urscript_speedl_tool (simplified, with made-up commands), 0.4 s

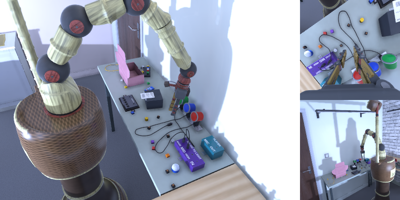R 138 828 916, -19 98 2, 9 0 100, 26. Base. Camera 992, 1 63 77, 100 -1 0

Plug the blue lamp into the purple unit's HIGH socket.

speedl(in_tool([0.023, 0.059, 0.043, 0.07, -0.40, -0.60]), a=5)
rq_move(206)
set_base([0.000, 0.000, 0.000])
